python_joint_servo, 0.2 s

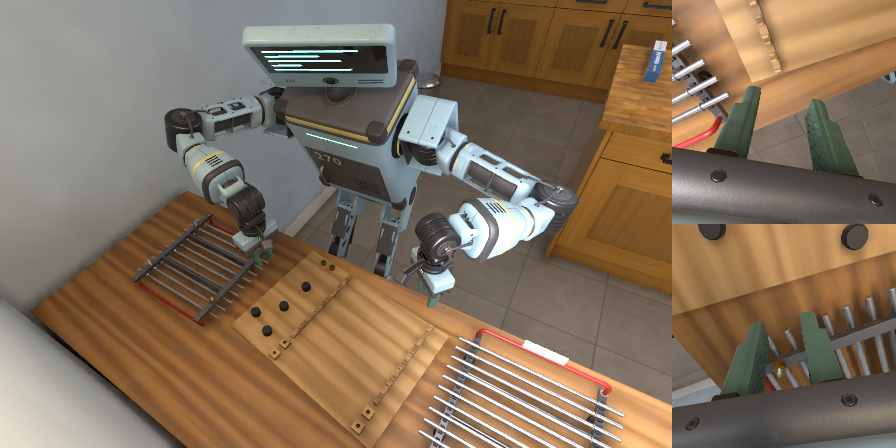R joints 128 19 -108 99 -80 75 -1, 472 -51 947, 1 0 -100, 98 -21 1, 28. L joints 86 78 -52 120 90 -101 0, 396 398 985, -1 -1 -100, -66 -75 1, 38. Torso joints 428. Base. Camera 910 525 1754, -57 -41 -71, -52 85 -8
right.servo_j([2.228, 0.336, -1.878, 1.735, -1.390, 1.313, -0.014])
right.gripper.move(0.028)
left.servo_j([1.496, 1.358, -0.915, 2.099, 1.575, -1.766, -0.007])
left.gripper.move(0.038)
torso.move(0.428)
base.move(0.000, 0.000, 0.000)

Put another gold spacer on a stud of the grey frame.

right.servo_j([2.246, 0.272, -1.862, 1.853, -1.396, 1.291, -0.008])
left.servo_j([1.498, 1.358, -0.914, 2.100, 1.575, -1.768, -0.006])
